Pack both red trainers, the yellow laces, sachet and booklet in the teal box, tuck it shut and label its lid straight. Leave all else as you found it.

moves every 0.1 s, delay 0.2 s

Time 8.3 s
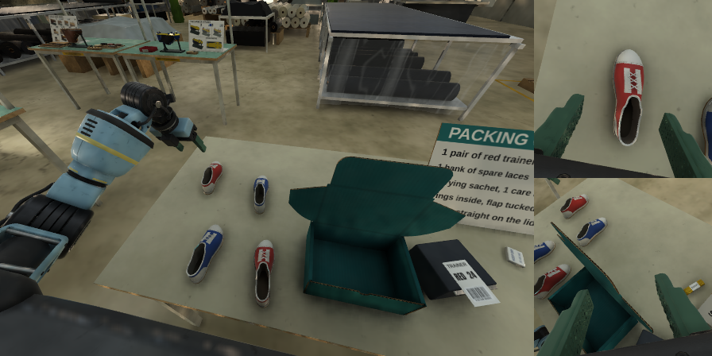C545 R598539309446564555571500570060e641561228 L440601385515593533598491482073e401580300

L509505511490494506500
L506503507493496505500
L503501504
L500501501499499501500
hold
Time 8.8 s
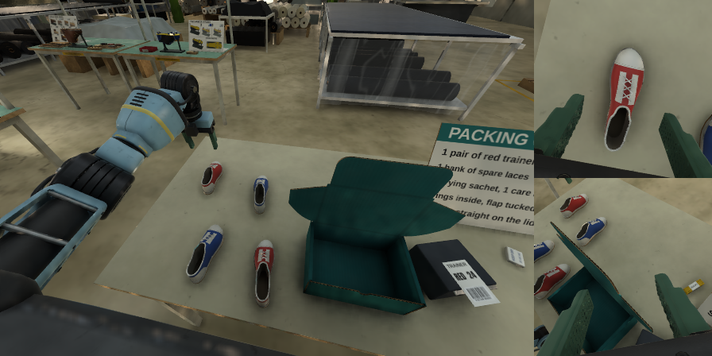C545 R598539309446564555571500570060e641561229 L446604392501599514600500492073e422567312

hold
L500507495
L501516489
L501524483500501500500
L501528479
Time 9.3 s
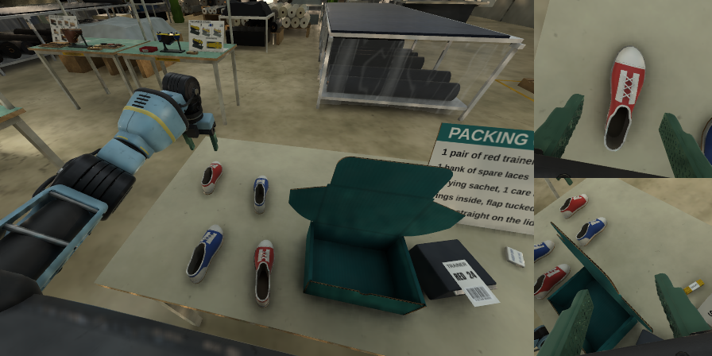C545 R598539309446564555571500570060e641561229 L446606391501599514600500493073e423567312

L500531479
L501530482
L501527488e495519489
L501523495e500514493
L501521500e503509496
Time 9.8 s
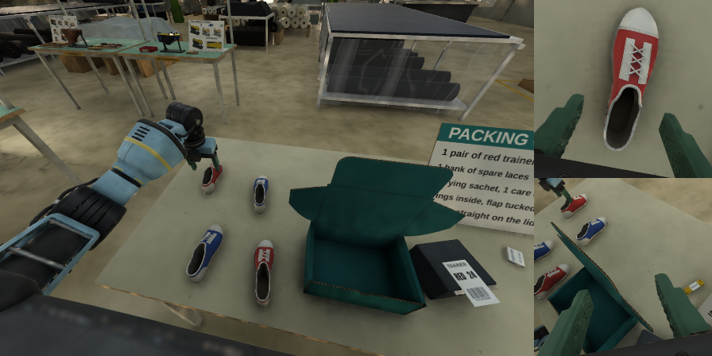C545 R598539309446564555571500570060e641561229 L447621381501599514600500492073e414581305

L500521502
L500519502
L500517502
L500510501
hold
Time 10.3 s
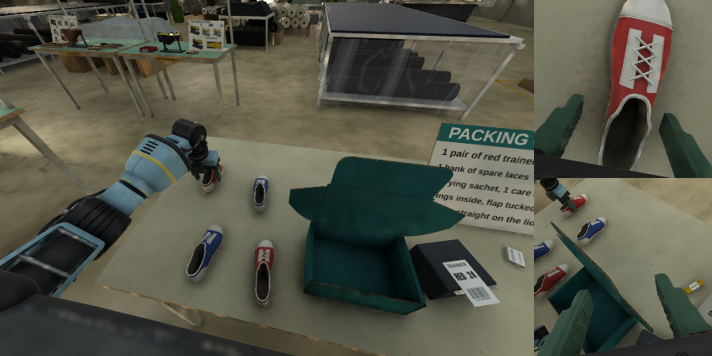C545 R598539309446564555571500570060e641561229 L447633380501599514600500492073e416586302

L500500500
L500500500500500500460
L500500500500500500460
L500500500500500500460
L500500500500500500460
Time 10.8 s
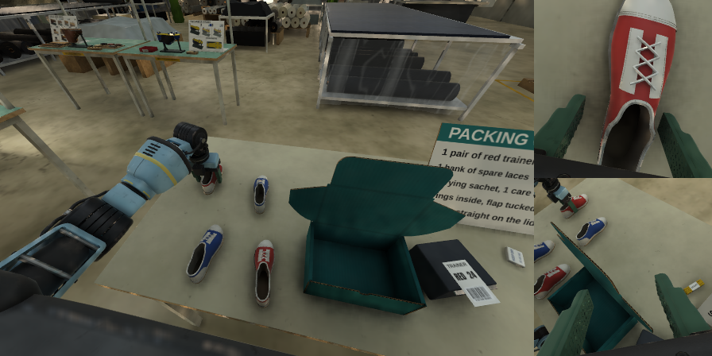C545 R598539309446564555571500570060e641561229 L447634381501599514600500492063e416587302

L500500500500500500460
L500500500500500500490
L500500500500500500490
L500500500500500500490
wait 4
L500489500
L500477500
L501466499500501499500
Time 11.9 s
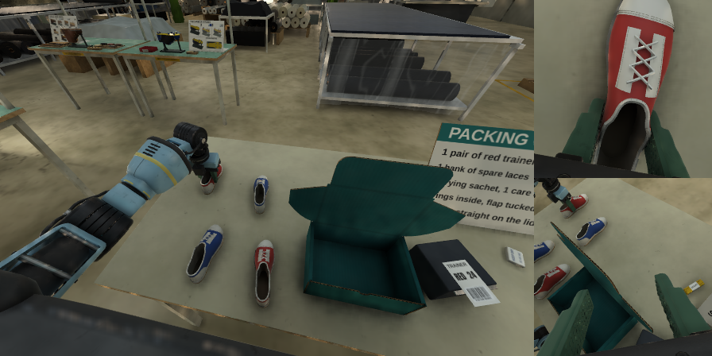C545 R598539309446564555571500570060e641561229 L447634380501599514600500492037e416587302

L504463493500503498500
L512468480500509496500
L521478466499516493500
L524484457498520491500
L524485453496522492500e477500490
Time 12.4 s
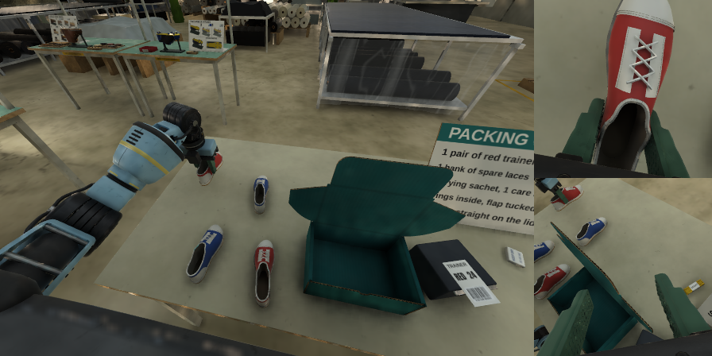C545 R598539309446564555571500570060e641561228 L451617375507599514598495482037e412583303

L523487449495523494500e473488494
L522487449494524496500e475482497
L522488449494524498500e481479501
L522488450495524499500e489481503
L523489451496524501500e496482505
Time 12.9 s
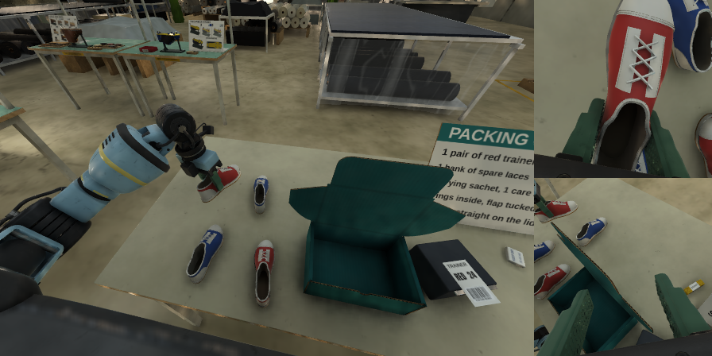C545 R598538309446564555571500570060e641561229 L463609349521598500581483444037e400581298

L524491453497524502500e503482509
L527493456499524503500e510483513
L531493458501524504500e518483516
L536494462504523504500e528485519
L540496468505522503500e535483520
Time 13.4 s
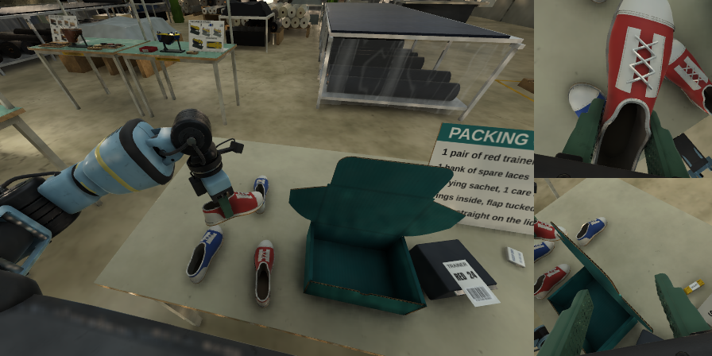C545 R598538309446564555571500570060e641561229 L477604323514598488549483415037e398572302

L544498473507521503500e542487519
L546497478509519502500e546484517
L549499482509518500500e548483514
L551499488509516499500e549487510
L552500491510514498500
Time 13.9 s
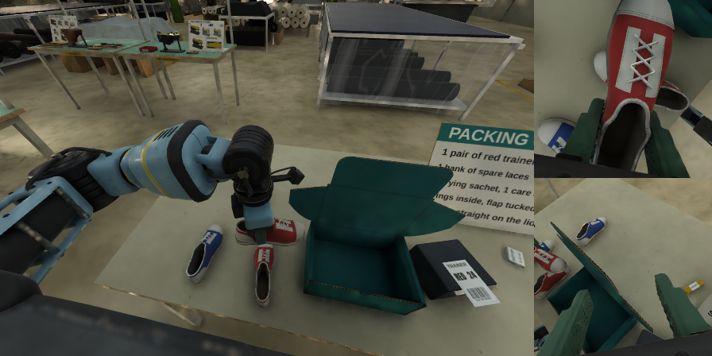C545 R598539309446564555571500570060e641561229 L500602308504600498513497401037e419563312

L553500494510513497500
L555500497510513496500
L555500499509511495500
L552500501508510495500
L547501502508508495500
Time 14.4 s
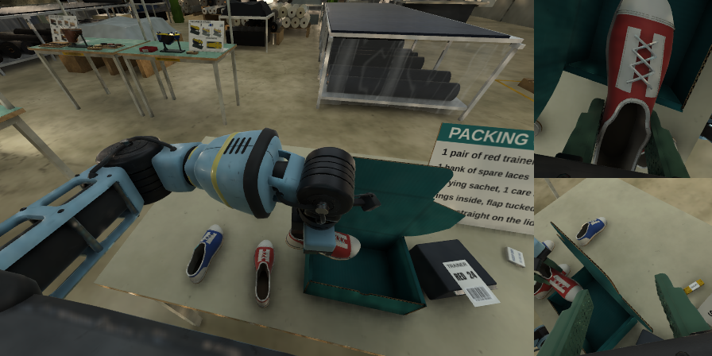C545 R598539309446564555571500570060e641561229 L529603304509599514487515402037e446558314

L536500502506506495500
L525500502504504496500
L513499502502502498500
hold
hold
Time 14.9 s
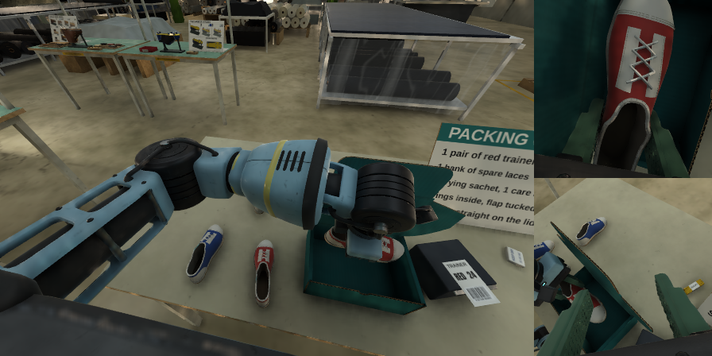C545 R598539309446564555571500570060e641561229 L549603304518596523477527407037e463557311

hold
L500511502
L501523505
L501534507
L501539508
L501536507
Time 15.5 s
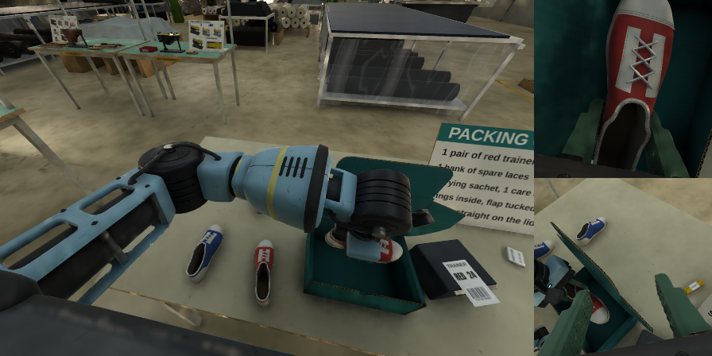C545 R598539309446564555571500570060e641561229 L550608306518595523476527407037e464559310

L502530506
L501524505
L501519503
L501516503
L501515503
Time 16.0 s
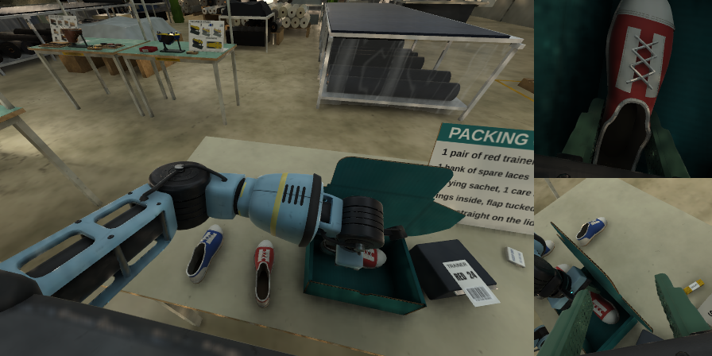C545 R598538309446564555571500570060e641561229 L550626309518596523476527407037e464568308

L500509502
hold
hold
L500501500501500501523
hold
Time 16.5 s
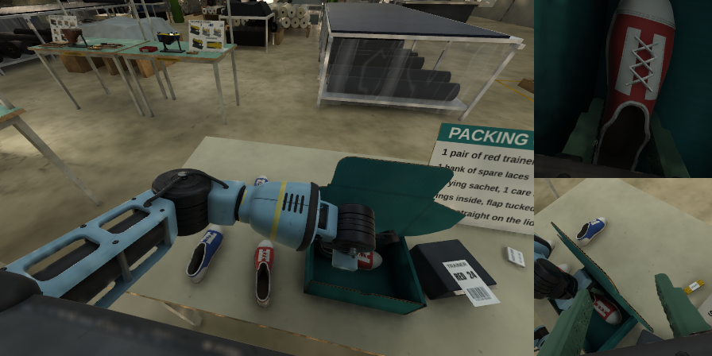C545 R598538309446564555571500570060e641561229 L551631310519595523477527407037e463571308

L500501500500500500500
hold
hold
hold
L499488498
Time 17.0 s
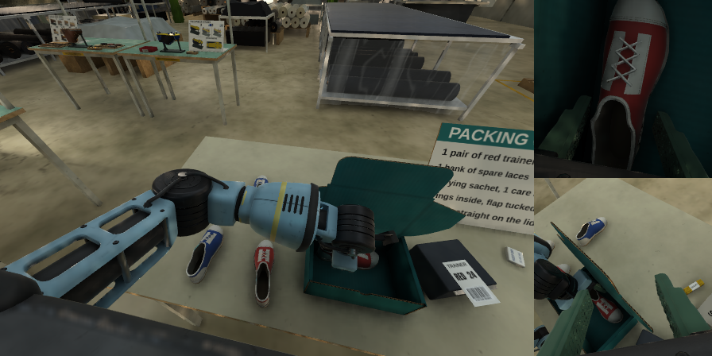C545 R598539309446564555571500570060e641561229 L550632310519595523476527407060e463571307

L497475496
L495464495
L494458494
L492454495500497500500
L487456494499493499503
